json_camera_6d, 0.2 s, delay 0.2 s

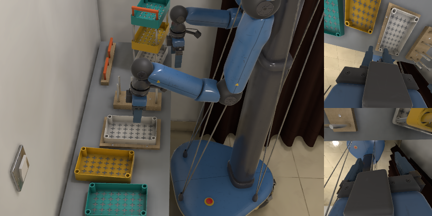R 63 -226 1812, -3 71 70, -14 -69 70, 94. L -93 29 1488, -12 72 69, -7 -70 71, 30. Base. Camera 1264, 3 -72 -70
{"right": {"position": [0.063, -0.226, 1.812], "rotation": [-0.989, 0.079, -0.123, -0.143, -0.695, 0.705], "gripper": 0.094}, "left": {"position": [-0.093, 0.029, 1.488], "rotation": [-0.990, -0.038, -0.133, -0.069, -0.697, 0.714], "gripper": 0.030}, "base": [0.000, 0.000, 0.000]}

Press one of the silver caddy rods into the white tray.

{"right": {"position": [0.063, -0.226, 1.812], "rotation": [-0.989, 0.079, -0.123, -0.143, -0.694, 0.705], "gripper": 0.094}, "left": {"position": [-0.130, -0.036, 1.554], "rotation": [-0.987, -0.087, -0.138, -0.037, -0.704, 0.709], "gripper": 0.030}, "base": [0.000, 0.000, 0.000]}
